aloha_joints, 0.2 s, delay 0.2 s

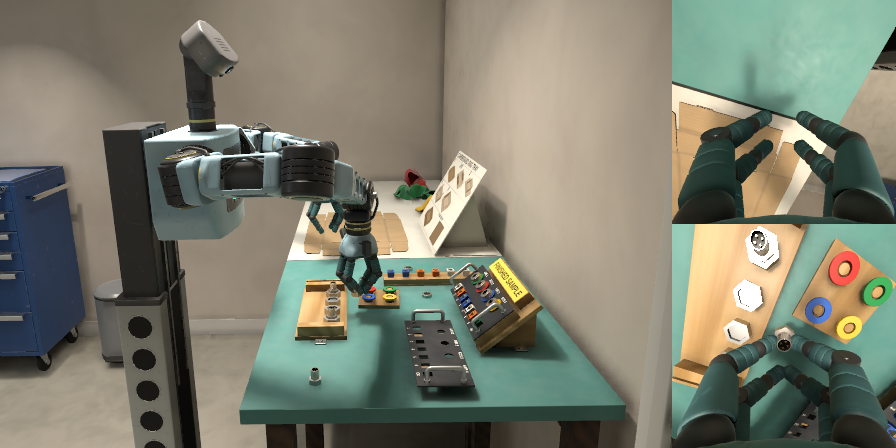R joints 99 31 -112 111 91 -71 53, 408 -79 69, 0 0 -100, 91 42 0, 10, tips 19 -13 130, 19 13 130, -19 6 128, -19 -6 128. L joints 121 93 -127 139 -96 87 -115, 317 308 111, 0 0 -100, -95 -30 0, 24, tips 19 20 131, 19 -20 131, -19 -20 131, -19 19 131. Torso joints 722. Base. Camera 394 -1336 561, -3 97 -26, 100 2 -3
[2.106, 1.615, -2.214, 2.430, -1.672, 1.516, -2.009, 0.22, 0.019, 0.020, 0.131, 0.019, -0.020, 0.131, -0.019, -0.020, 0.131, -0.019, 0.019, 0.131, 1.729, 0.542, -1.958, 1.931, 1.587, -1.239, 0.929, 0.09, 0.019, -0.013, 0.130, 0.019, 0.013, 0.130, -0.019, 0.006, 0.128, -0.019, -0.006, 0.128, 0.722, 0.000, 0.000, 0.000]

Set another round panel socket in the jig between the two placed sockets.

[2.108, 1.615, -2.212, 2.430, -1.670, 1.519, -2.009, 0.22, 0.019, 0.020, 0.131, 0.019, -0.020, 0.131, -0.019, -0.020, 0.131, -0.019, 0.019, 0.130, 1.746, 0.526, -1.970, 2.110, 1.545, -1.225, 1.831, 0.00, 0.019, -0.002, 0.126, 0.019, -0.004, 0.122, -0.019, -0.005, 0.123, -0.019, 0.005, 0.123, 0.721, 0.000, 0.000, 0.000]
